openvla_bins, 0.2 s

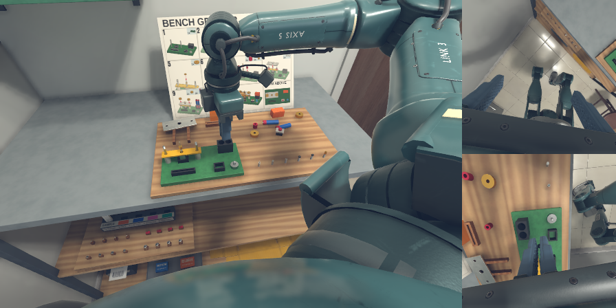R -14 -50 499, 1 70 72, 31 68 -66, 6. L -360 22 121, 0 70 72, 76 -46 45, 110. Base. Head -40 46. Camera 442, 0 -70 -72

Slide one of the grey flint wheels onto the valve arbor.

93 126 126 128 128 128 0 128 128 128 128 128 128 255 128 128 128 128 128
